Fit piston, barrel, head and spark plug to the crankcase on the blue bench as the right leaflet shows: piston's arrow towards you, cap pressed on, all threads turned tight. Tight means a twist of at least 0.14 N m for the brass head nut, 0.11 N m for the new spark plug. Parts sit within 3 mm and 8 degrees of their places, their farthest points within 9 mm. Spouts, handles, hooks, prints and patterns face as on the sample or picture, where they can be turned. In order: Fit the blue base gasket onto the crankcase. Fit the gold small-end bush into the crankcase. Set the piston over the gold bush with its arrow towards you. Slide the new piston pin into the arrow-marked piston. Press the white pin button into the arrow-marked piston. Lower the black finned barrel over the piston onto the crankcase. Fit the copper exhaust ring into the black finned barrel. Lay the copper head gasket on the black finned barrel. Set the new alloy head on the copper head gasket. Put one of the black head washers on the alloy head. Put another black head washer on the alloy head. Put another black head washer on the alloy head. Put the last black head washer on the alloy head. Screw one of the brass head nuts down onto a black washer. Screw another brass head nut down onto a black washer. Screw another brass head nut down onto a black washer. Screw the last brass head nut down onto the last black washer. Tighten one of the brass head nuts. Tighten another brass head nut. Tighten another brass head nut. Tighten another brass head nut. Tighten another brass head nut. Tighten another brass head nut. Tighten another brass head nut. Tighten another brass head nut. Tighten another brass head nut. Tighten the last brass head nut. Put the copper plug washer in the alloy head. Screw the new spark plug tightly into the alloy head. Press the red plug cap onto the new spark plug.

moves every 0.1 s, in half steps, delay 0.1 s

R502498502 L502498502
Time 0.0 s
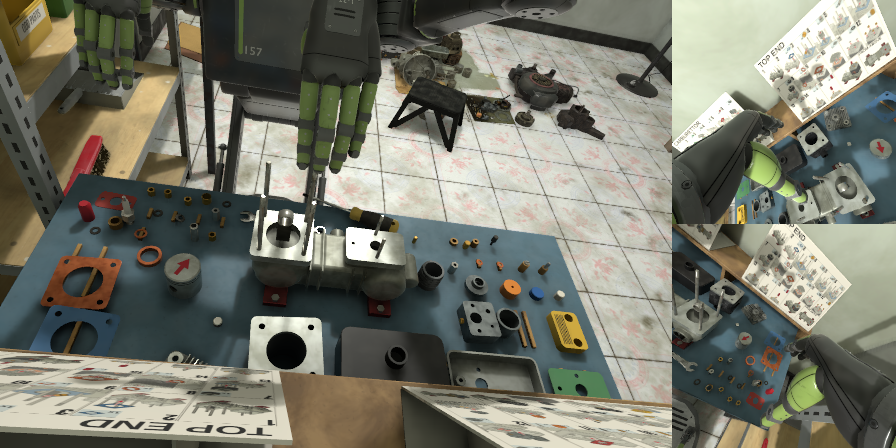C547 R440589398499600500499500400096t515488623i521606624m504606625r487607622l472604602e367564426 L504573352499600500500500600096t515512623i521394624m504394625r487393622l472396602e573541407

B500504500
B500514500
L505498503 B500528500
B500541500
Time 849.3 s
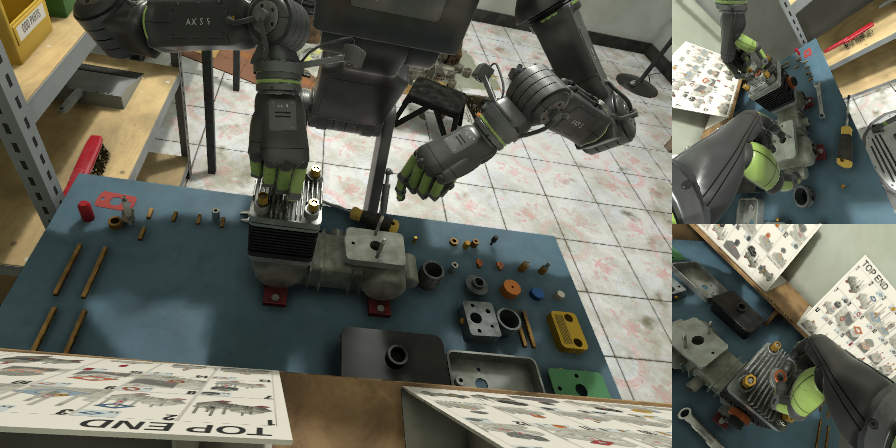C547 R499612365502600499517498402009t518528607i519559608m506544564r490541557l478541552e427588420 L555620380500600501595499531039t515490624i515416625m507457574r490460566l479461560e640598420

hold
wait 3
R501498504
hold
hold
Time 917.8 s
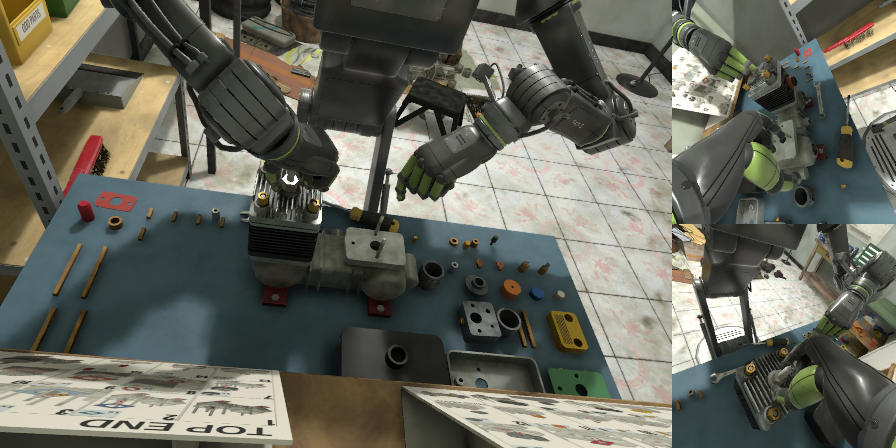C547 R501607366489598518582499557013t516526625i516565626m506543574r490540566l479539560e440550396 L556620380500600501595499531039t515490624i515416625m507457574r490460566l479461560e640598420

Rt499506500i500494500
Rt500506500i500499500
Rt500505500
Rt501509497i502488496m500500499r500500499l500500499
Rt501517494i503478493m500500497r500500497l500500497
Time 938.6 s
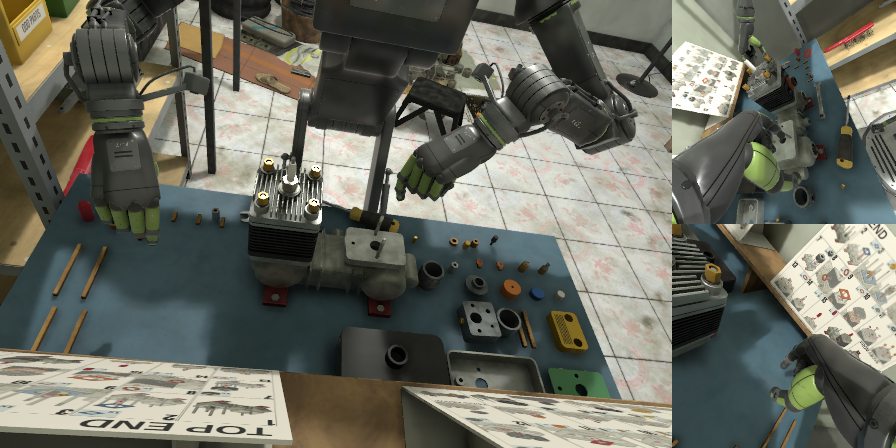C547 R450627353501600499523499403019t515523624i516570626m507544575r490540566l478539560e420598448 L555620380500600501595499531039t515490624i515416625m507457574r490460566l479461560e640598420

R439528534500556502500
R440526536500558502500
R443526540502558500500
R446526545502556500500
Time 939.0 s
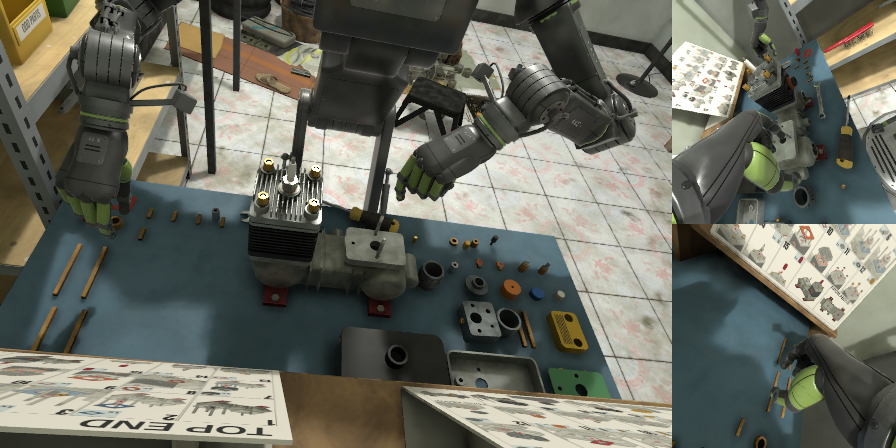C547 R435633360501600499480499402019t515523624i516570626m507544575r490540566l478539560e420601458 L555620380500600501595499531039t515490624i515416625m507457574r490460566l479461560e640598420

R449524551500556502500
R449524553500556502500
R452524554502556500500
R454522554502554500500
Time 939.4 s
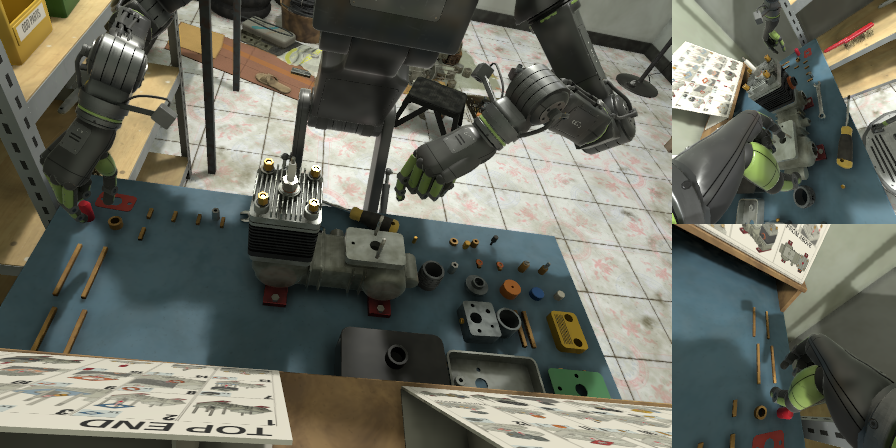C547 R423639370501600499441500419019t515523624i516570626m507544575r490540566l478539560e424606466 L555620380500600501595499531039t515490624i515416625m507457574r490460566l479461560e640598420

R459518551502550502500
R466518543502542502500
R476526531500530500500
R486532521500520500500
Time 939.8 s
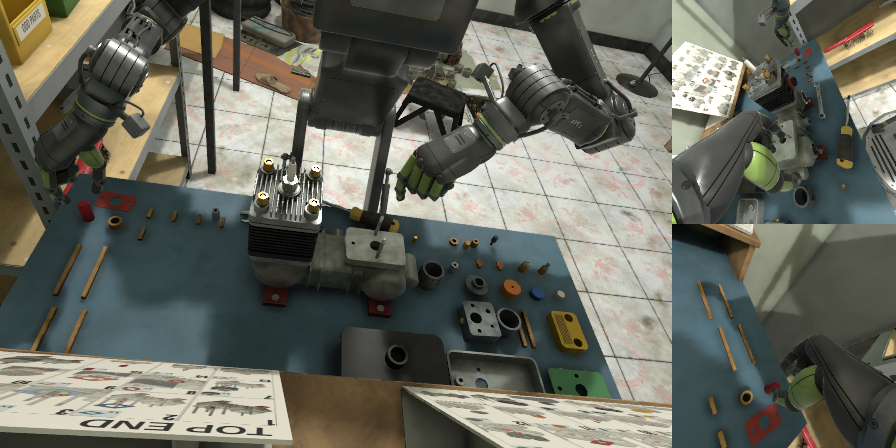C547 R414644380501600499417500445019t515523624i516570626m507544575r490540566l478539560e428610471 L555620380500600501595499531039t515490624i515416625m507457574r490460566l479461560e640598419

R494522511
hold
hold
hold
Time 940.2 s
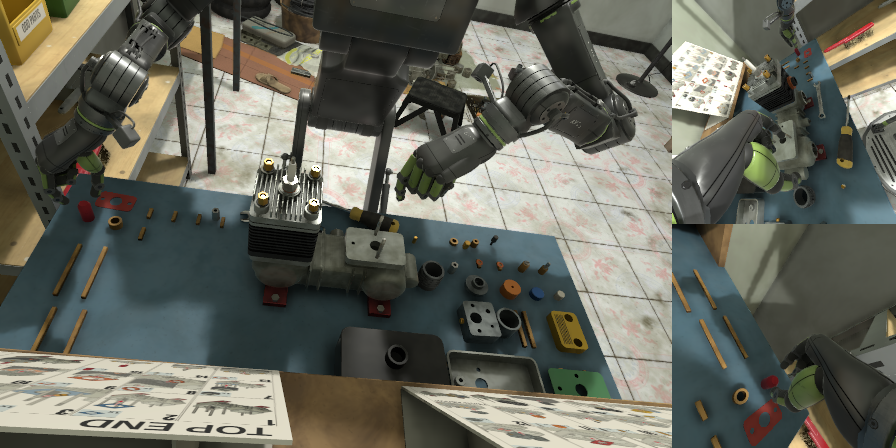C547 R412648382501600499413500450019t515523624i516570626m507544575r490540566l478539560e429611471 L555620380500600501595499531039t515490624i515416625m507457574r490460566l479461560e640598419

hold
R502496502500502500500
hold
R502496500
hold
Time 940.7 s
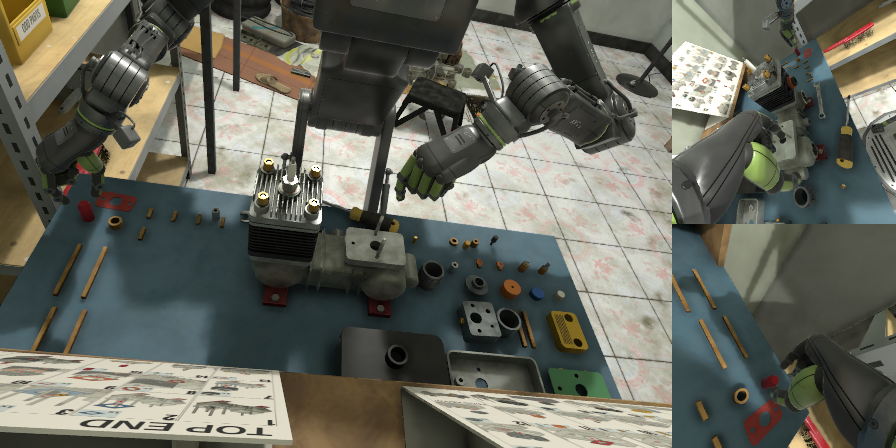C547 R412648382501600499413501451019t515523624i516570626m507544575r490540566l478539560e430611471 L555620380500600501595499531039t515490624i515416625m507457574r490460566l479461560e640598419

hold
hold
R501514504
R501532506
R501538506
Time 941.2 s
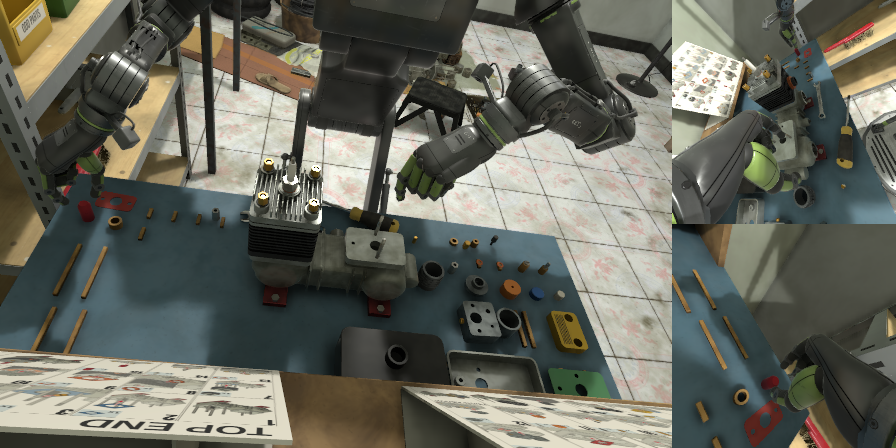C547 R412651382501600499413501451019t515523624i516570626m507544575r490540566l478539560e431612472 L555620380500600501595499531039t515490624i515416625m507457574r490460566l479461560e640598419

R501534504
R503520504
hold
hold
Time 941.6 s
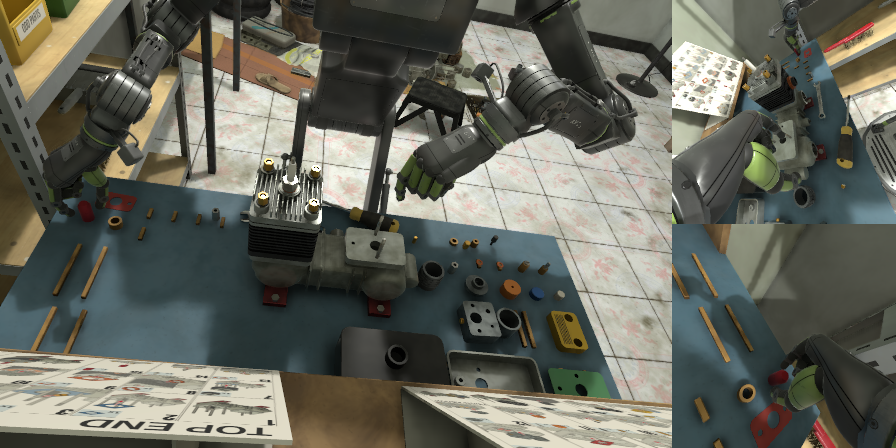C547 R412657382501600499413501451019t515523624i516570626m507544575r490540566l478539560e432613472 L555620380500600501595499531039t515490624i515416625m507457574r490460566l479461560e640598419

hold
Rt500505500i500494500
hold
Rt500505500i500494500
Rt500504500i500494500
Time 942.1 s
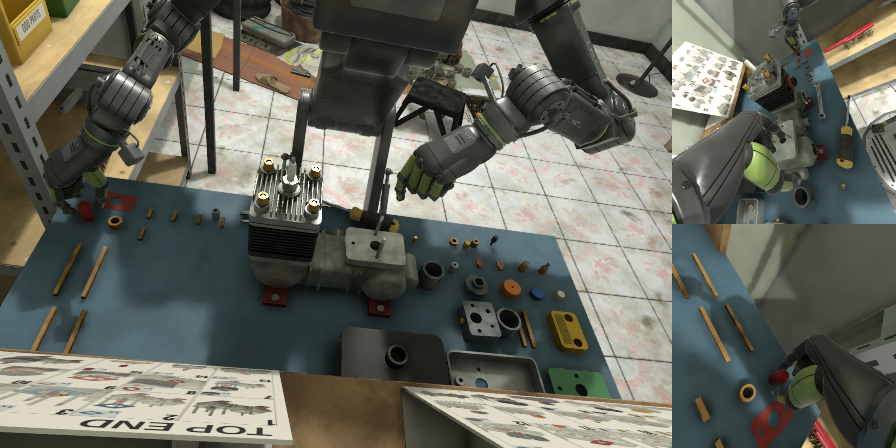C547 R412657382501600499413501451011t515528624i516565626m507544575r490540566l478539560e432613472 L555620380500600501595499531039t515490624i515416625m507457574r490460566l479461560e640598419

Rt500504500i500494500
Rt500504500i501493500
Rt500506498i501492497m500500499l501500499
Rt501514495i502486494m500500497r500500497l501500497
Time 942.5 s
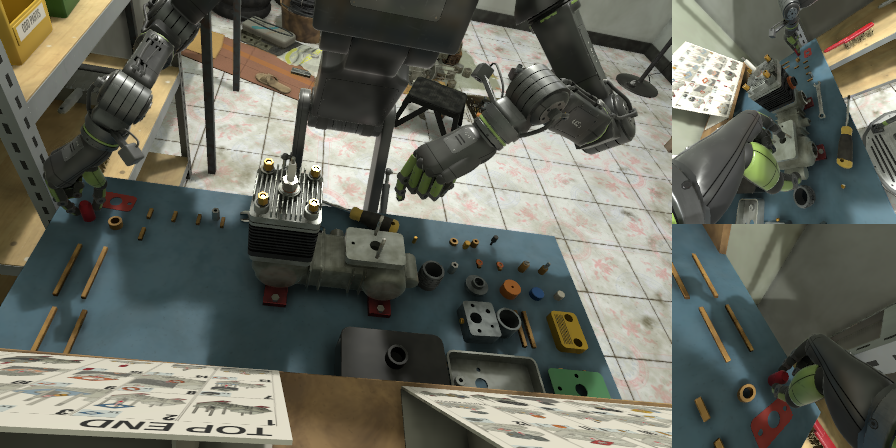C547 R412657382501600499413501451008t515529625i516560626m507544574r490540566l479539560e432613472 L555620380500600501595499531039t515490624i515416625m507457574r490460566l479461560e640598419

Rt502521493i503481492
Rm500500497r500500497l501500497
R500492500m500500497r500500497l501500497
R500484500m500500497
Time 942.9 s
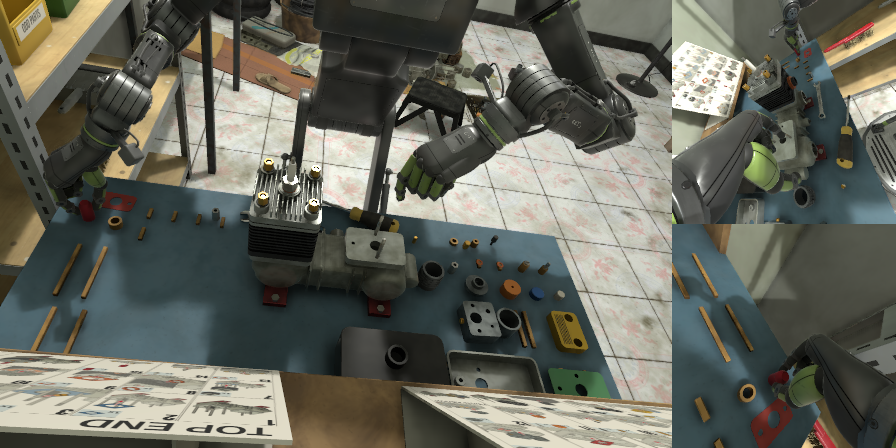C547 R412656382501600499413501451007t515530624i516560625m507544570r490540562l479539556e432613472 L555620380500600501595499531039t515490624i515416625m507457574r490460566l479461560e640598419

R500474502m500500497r500500497l500500498
R502468502
R502470502m500500497r500501497l500501498
hold
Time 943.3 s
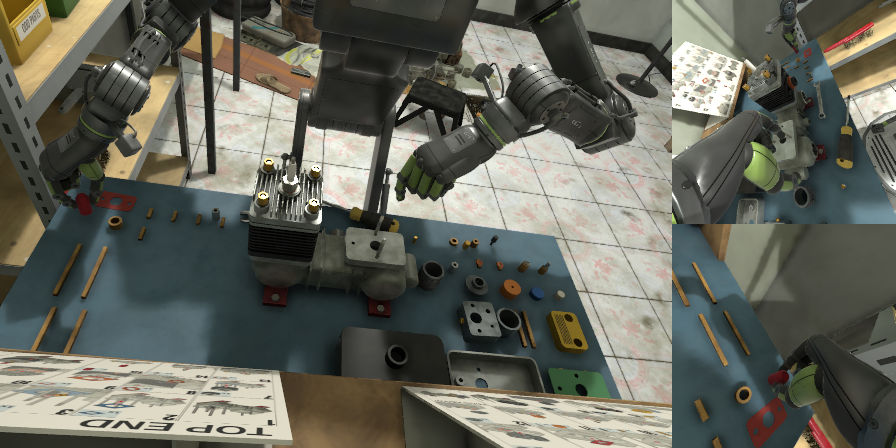C547 R412651382501600499413501451007t515531624i516560625m507544567r490540559l479539553e431612472 L555620380500600501595499531039t515490624i515416625m507457574r490460566l479461560e640598419

Rm500500497r500501498l500501498
hold
Rm500500497r500501499l500501499
R512490500500494500500
R530474496500484502500
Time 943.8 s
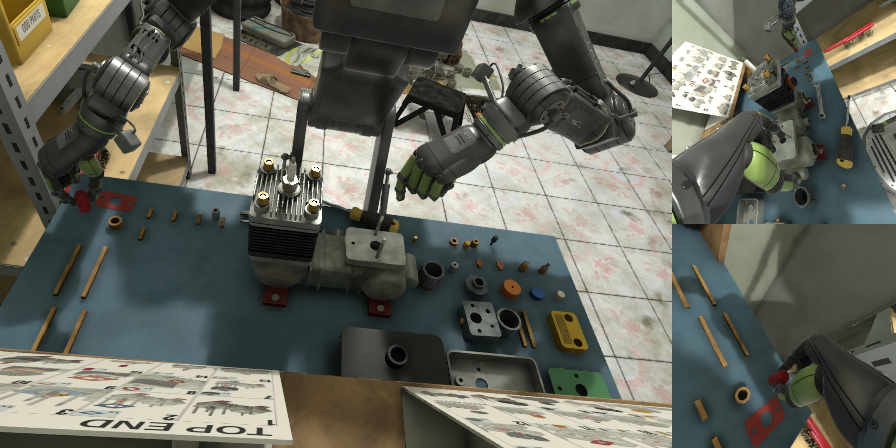C547 R412650382501600499413501450007t515531624i516560625m507544563r490542557l478541551e431612472 L555620380500600501595499531039t515490624i515416625m507457574r490460566l479461560e640598419

R549458492500472502500m500501500r499501499l500501500
R567446489500462500500e477478498
R581440486500456500500e472474491
R584436483500452500500e474476481
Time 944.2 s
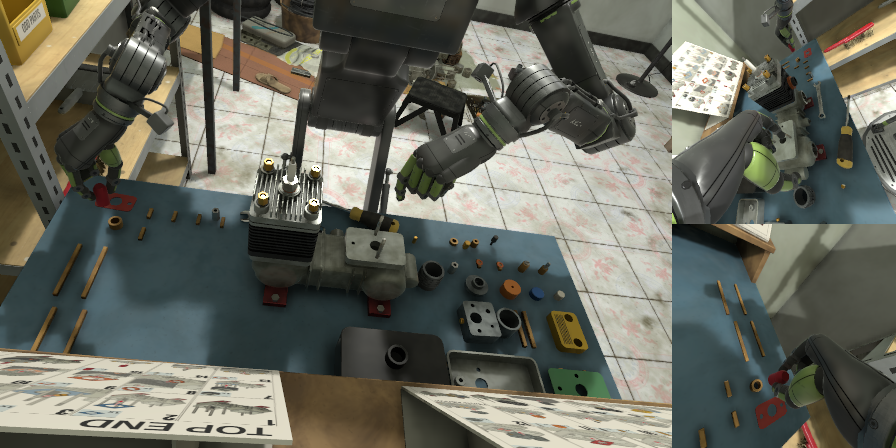C547 R424641380500600500427500431007t515531624i516560625m507545563r490543556l478542551e428609472 L555620380500600501595499531039t515490624i515416625m507457574r490460566l479461560e640598419

R584434483502452500500
R582434484502452500500
R585434485500452500500
R585434485500452498500
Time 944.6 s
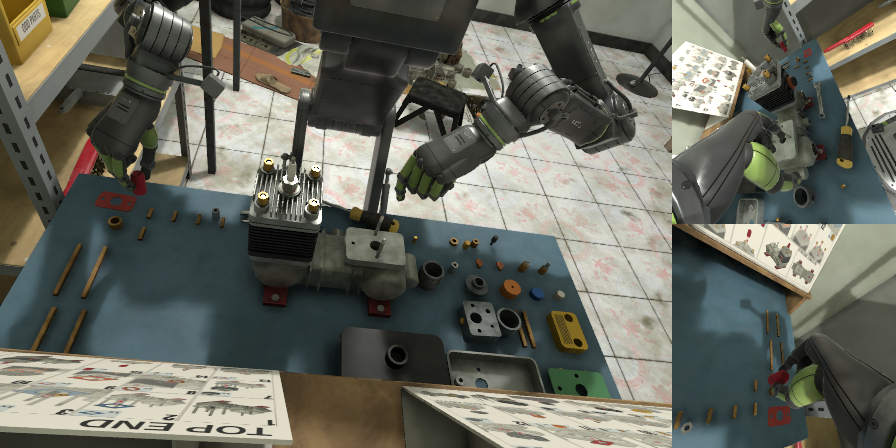C547 R443627377499600500457500410007t515531624i516560625m507545563r490543556l478542551e422604466 L555620380500600501595499531039t515490624i515416625m507457574r490460566l479461560e640598419

R584434483502452498500
R584434483502452500500
R585432485500452500500
R585432485500454498500
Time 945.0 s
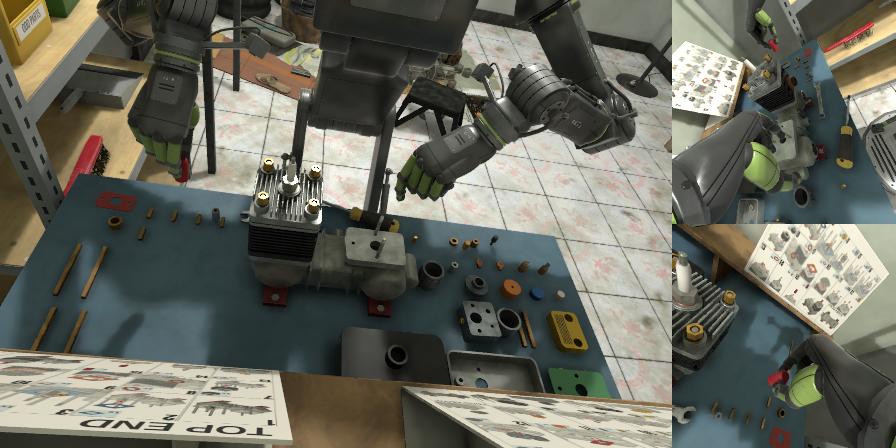C547 R461614374498600501492501400007t515531624i516560625m507545563r490543556l478542551e421601452 L555620380500600501595499531039t515490624i515416625m507457574r490460566l479461560e640598419

R585434485500454498500
R585434485500452500500
R585434485500452500500e525470408
R582434484502452500500e521454410
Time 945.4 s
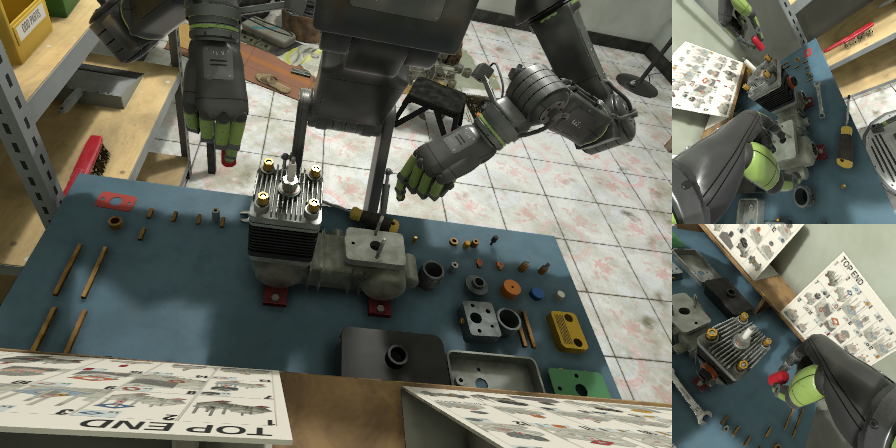C547 R482598370497600500533501406007t515531624i516560625m507545563r490543556l478542551e426596428 L555620380500600501595499531039t515490624i515416625m507457574r490460566l479461560e640598419

R578438485502456500500e519446419
R575442487500458498500e528454427
R559462490500466498500
R542496494500478498500
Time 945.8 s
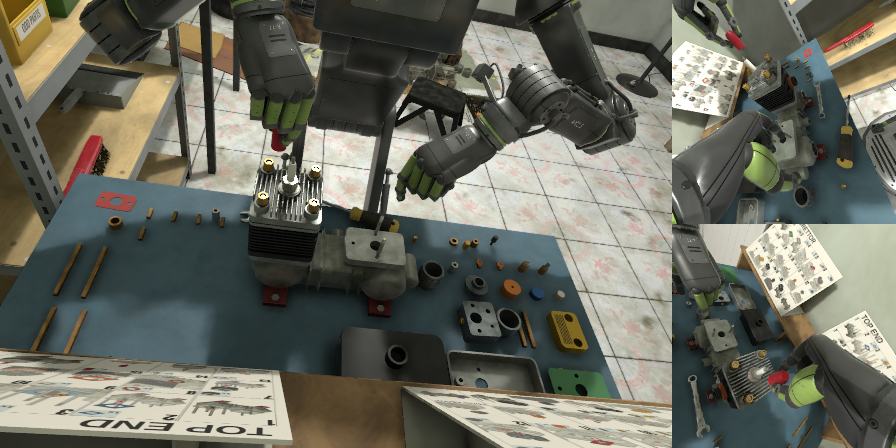C547 R497587367497600500560502420007t515531624i516560625m507545563r490543556l478542551e433587412 L556620380500600501595499531039t515490624i515416625m507457574r490460566l479461560e640598420

R522512498500488498500
R508508500
R500500502
hold
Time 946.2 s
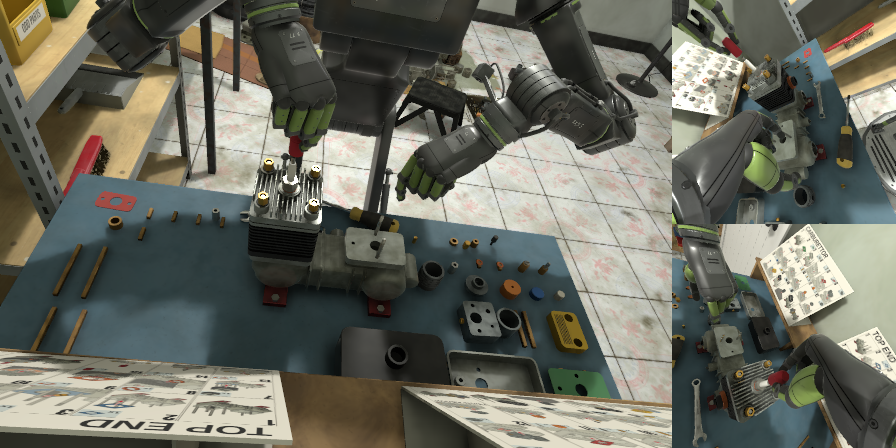C547 R500588367497600500565502424007t515531624i516560625m507545563r490543556l478542551e434588412 L555620380500600501595499531039t515490624i515416625m507457574r490460566l479461560e640598420

hold
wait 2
R498498502
hold
hold
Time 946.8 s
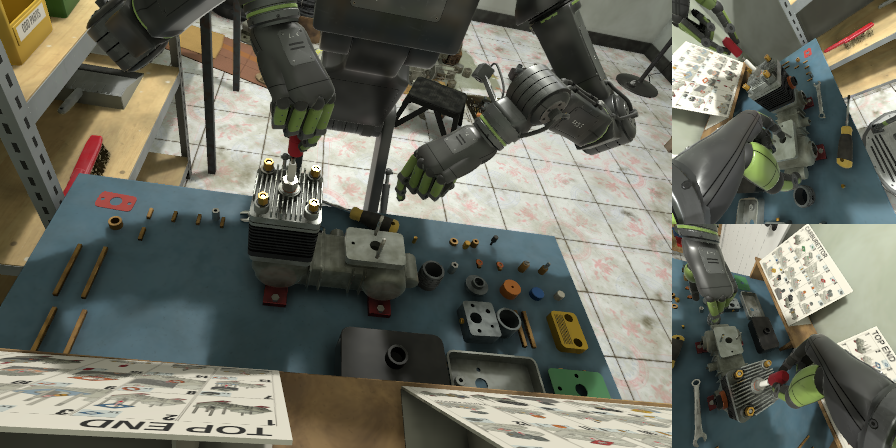C547 R500589367497600500565502424007t515531624i516560625m507545563r490543556l478542551e434588412 L555620380500600501595499531039t515490624i515416625m507457574r490460566l479461560e640598420

hold
R500504502
R500510500
R498506500502500500500
hold
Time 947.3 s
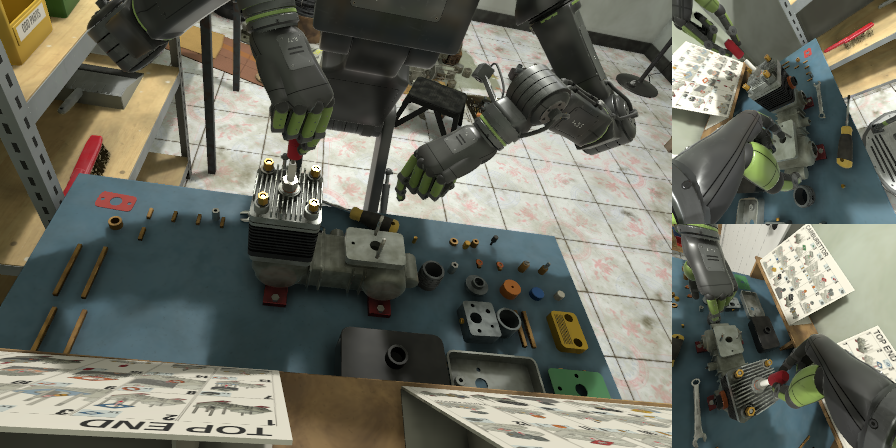C547 R500590366498600501565502424007t515531624i516560625m507545563r490543556l478542551e434589413 L555620380500600501595499531039t515490624i515416625m507457574r490460566l479461560e640598420

R500498502
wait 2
R500504502
R500510502
R500514502
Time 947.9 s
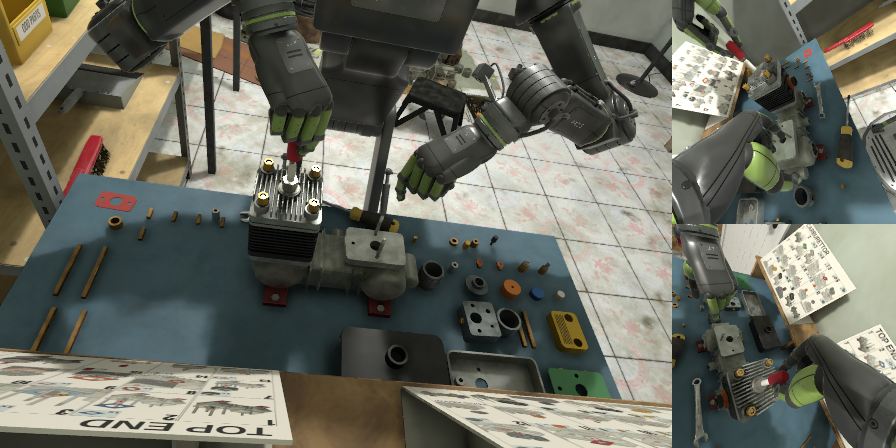C547 R500591366498600501565502424007t515531624i516560625m507545563r490543556l478542551e433589413 L555620380500600501595499531039t515490624i515416625m507457574r490460566l479461560e640598420

R500514502
R501516504
R501516504
R500508502
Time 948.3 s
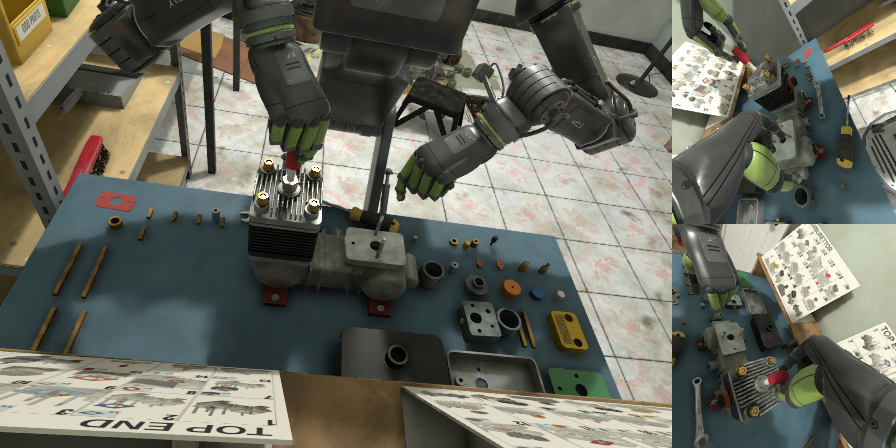C547 R500595367498600501565502424007t515531624i516560625m507545563r490543556l478542551e433591415 L555620380500600501595499531039t515490624i515416625m507457574r490460566l479461560e640598420

hold
hold
R500506502t502525491i504477491
R500512502t505538482i507465481m500499501r500500501
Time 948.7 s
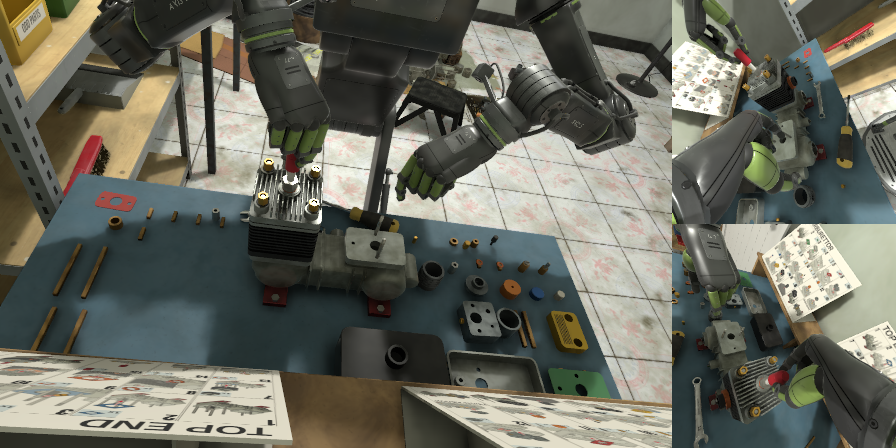C547 R500596366498600501565502424007t515531624i516560625m507545563r490543556l478542551e433591415 L555620380500600501595499531039t515490624i515416625m507457574r490460566l479461560e640598420

R501514504t507543476i508459474
R501518504t508543476i506458473r500501500
R498522502500500502500t510542476m500501499
R498526502t511541477i509457473
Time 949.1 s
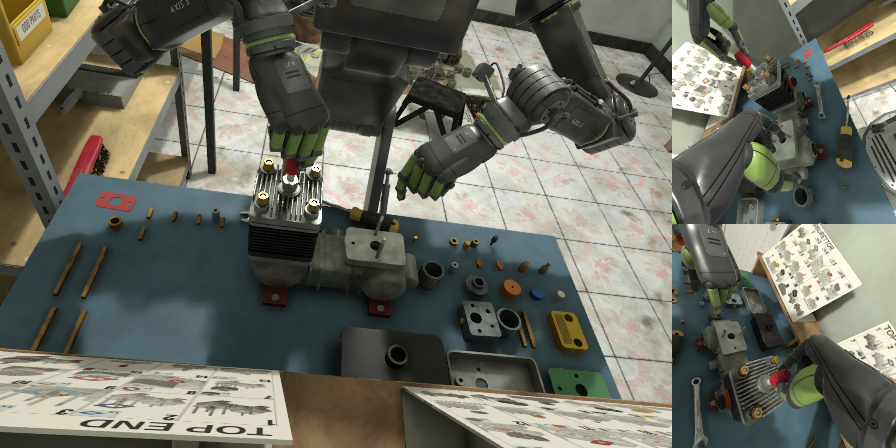C547 R500597367498600500564501424004t511534623i516560625m507544564r490543557l478542551e433592417 L556620381500600500595500531039t515490624i515416625m507457574r490460566l479461560e640598420

R498528500t509540477i509457472r500500499
hold
hold
hold
R498512500
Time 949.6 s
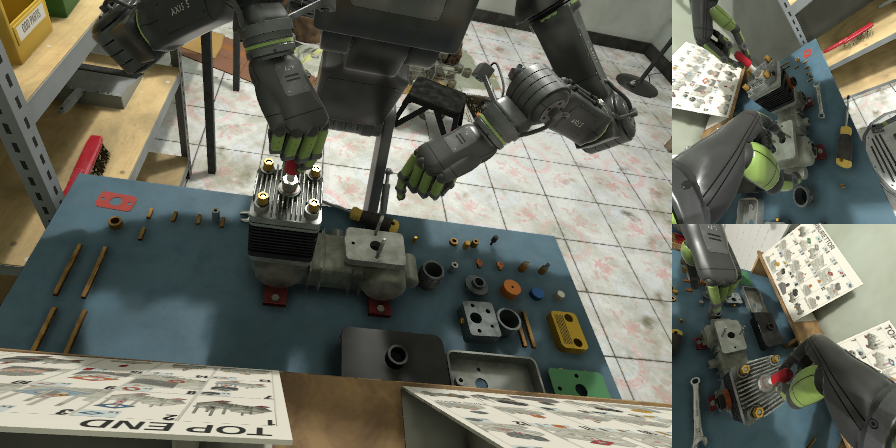C547 R500598367498600499564501424004t512534623i516560625m507546563r490543556l478542551e432593417 L556620381500600501595500531039t515490624i515416625m507457574r490460566l479461560e640598420

R498506500
R500502500
R500496500
hold
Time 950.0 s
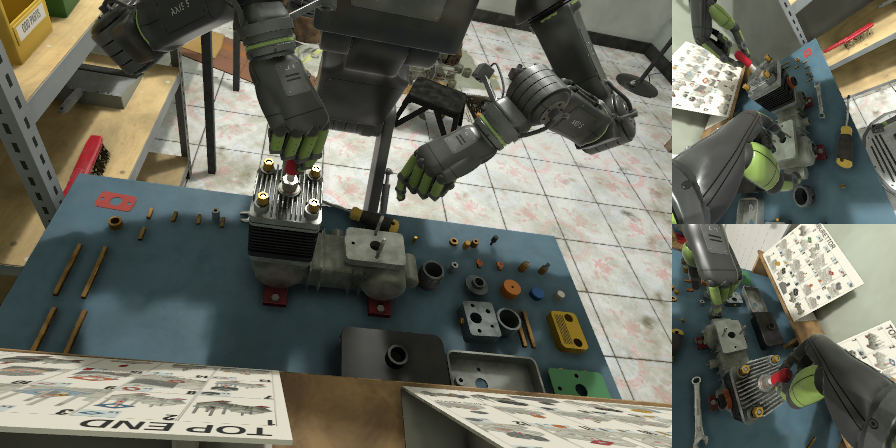C547 R500598367497600501565502424004t512534623i516561625m507545563r490543556l478542551e433592417 L555620380500600501595499531039t515490624i515416625m507457574r490460566l479461560e640598419

hold
hold
R498496500
hold
R500496500
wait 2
Rt504522492i504476490
R500498500t500499500i500499500
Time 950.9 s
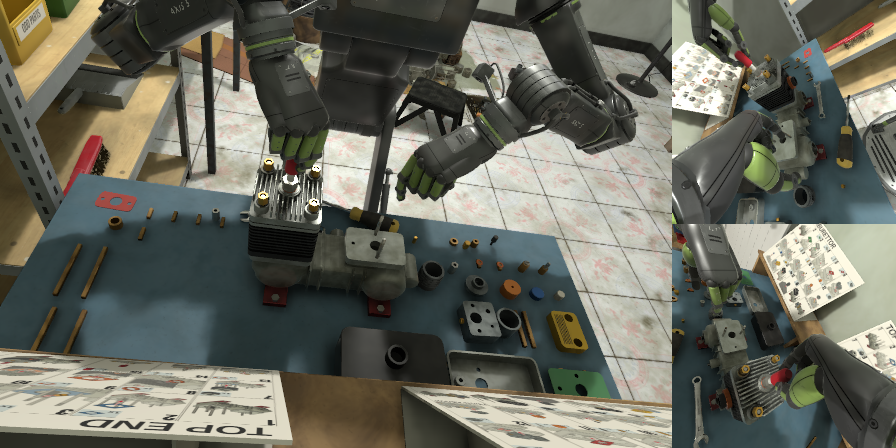C547 R500598367497600501565502424004t512534623i516561625m507545563r490543556l478542551e433592417 L555620380500600501595499531039t515490624i515416625m507457574r490460566l479461560e640598420

Rt500498500i500502500
Rt500498499i500505500
Rt501491500i500511500m500500502r500499502l500499501
Rt502488500i499513500m500498506r500497503l501498505
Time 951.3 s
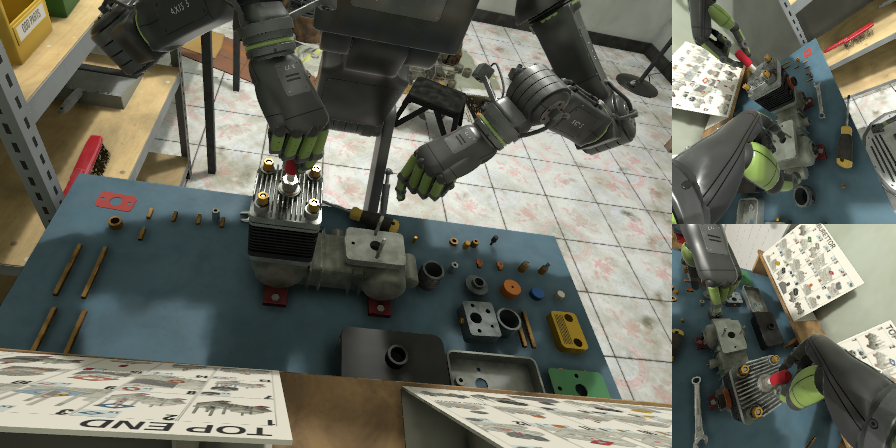C547 R500598366497600501564502424011t512529623i516564625m507545563r490543556l478542551e433592417 L555620380500600501595499531039t515490624i515416625m507457574r490460566l479461560e640598420

R501498504t503490501i500508500m499498507r500499505l500499503
Rt502496501i499503500m499499507r500499503l501498503
Rt501500501m500500505r500500502l501498503
Rm500500504r500500502
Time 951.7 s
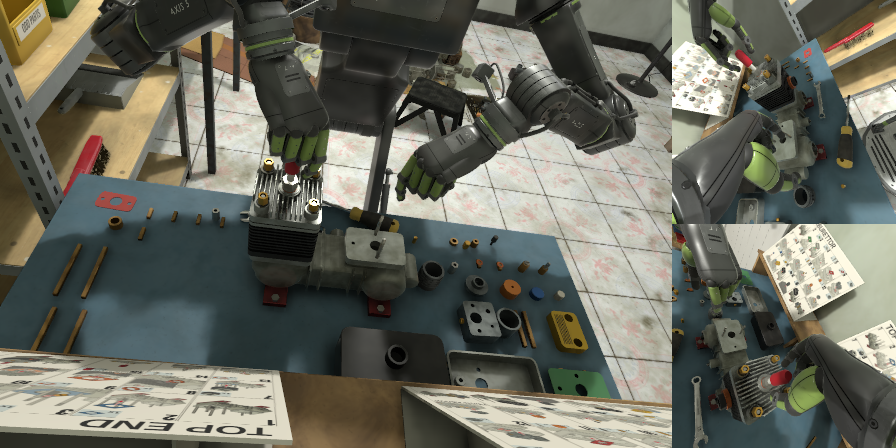C547 R500598366497600501564502424026t514518624i515574625m506543571r490541561l478539555e432592417 L555620380500600501595499531039t515490624i515416625m507457574r490460566l479461560e640598420

R500494502t500495500i500506500r500500502 L503496504t500505500i500495500
R500472502t500485500i500515500r500500502l500500502 L511480512
R498448502r500500502 L519460523
R488438513r500500502 L524450530
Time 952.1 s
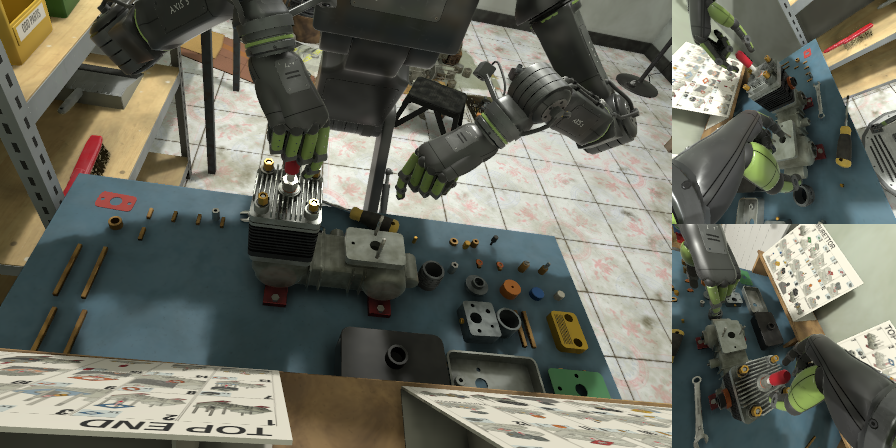C547 R500594366497600501564502424040t514509625i515585625m506543574r490541563l479538558e433590414 L557617382500600501595499531045t515494624i515411625m507457574r490460566l479461560e642596420

R477440527r500500502l500501501e475460497 L527450531
R458450543e450454524 L524454528
R443460552e441460544 L519460525
R438464557e445470554 L511474516
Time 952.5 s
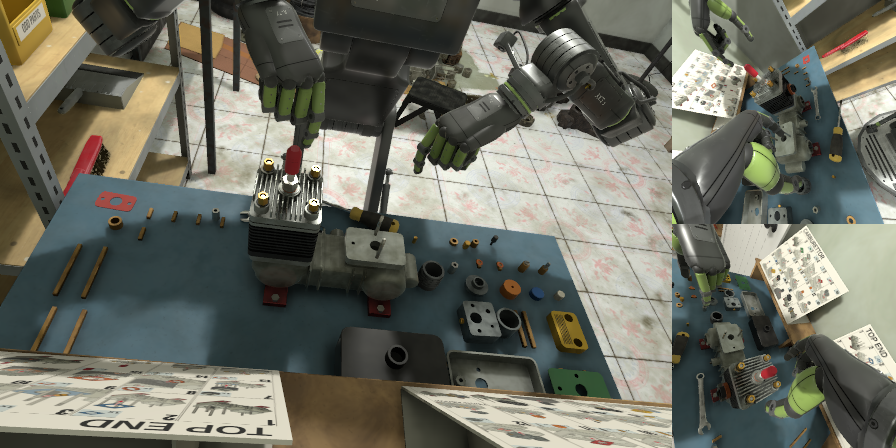C547 R493583373497600500565502424048t515504624i515589625m506543574r490541566l478539559e424581418 L562607388500600500595500531046t515495624i515411625m507457574r490460566l479461560e647591421

R440466557e452478556
R448472549
R462476536
R480486520
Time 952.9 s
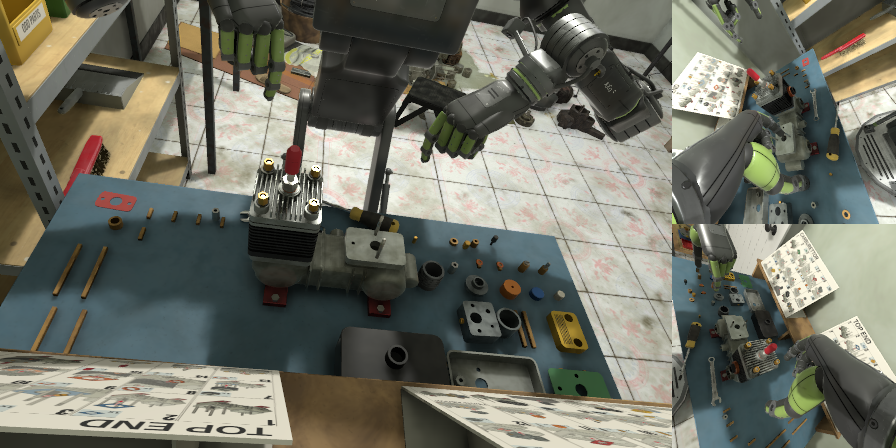C547 R480576384497600500565502424048t515504624i515589625m506543574r490541566l478539560e415576429 L563605389500600501595500531046t515495624i515411625m507457574r490460566l479461560e648590421

hold
hold
R502498502
hold
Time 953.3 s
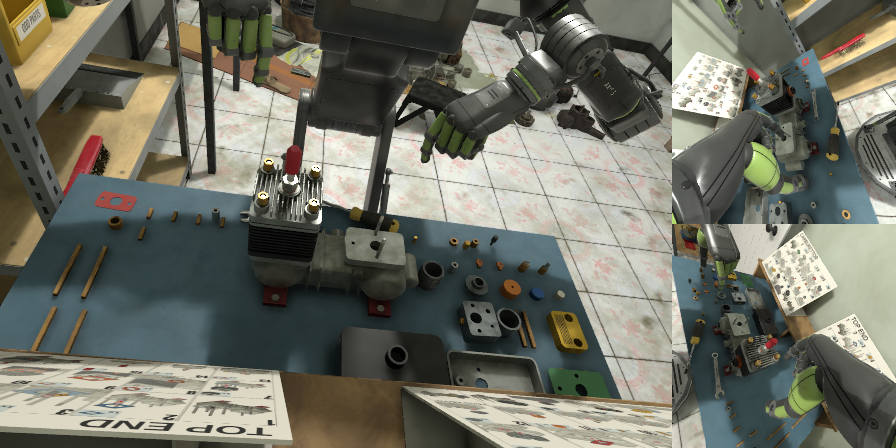C547 R479575385497600501565502424048t515504624i515589625m506543574r490541566l478539560e414576430 L563605389500600501595499531046t515495624i515411625m507457574r490460566l479461560e648590421

hold
hold
hold
hold
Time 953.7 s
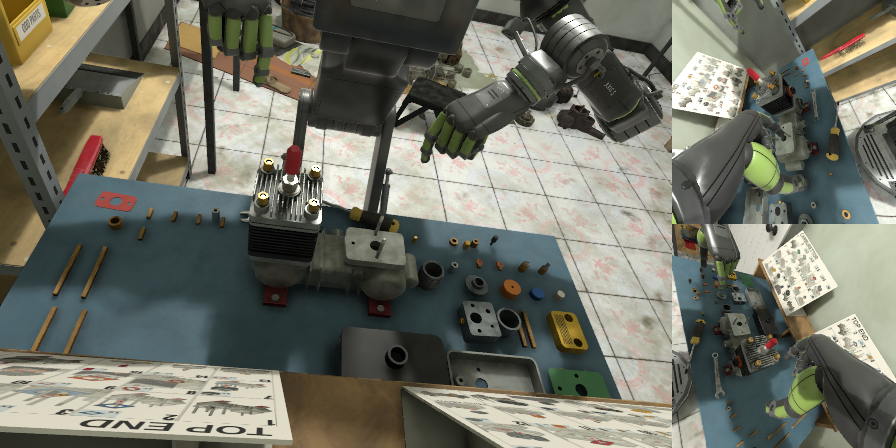C547 R479575385497600501565503424048t515504624i515589625m506543574r490541566l478539560e414576430 L563605389500600501595500531046t515495624i515411625m507457574r490460566l479461560e648590421

hold
hold
hold
hold
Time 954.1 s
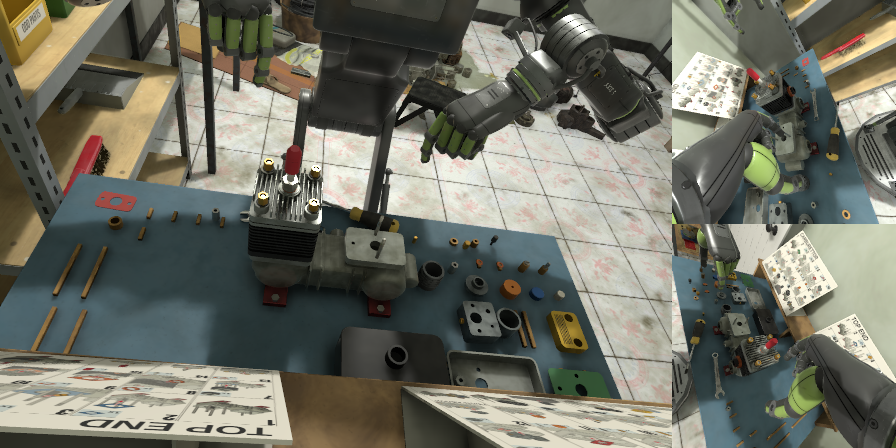C547 R479575385497600501565503424048t515504624i515589625m506543574r490541566l478539560e414576430 L563605389500600501595500531046t515495624i515411625m507457574r490460566l479461560e648590421

done
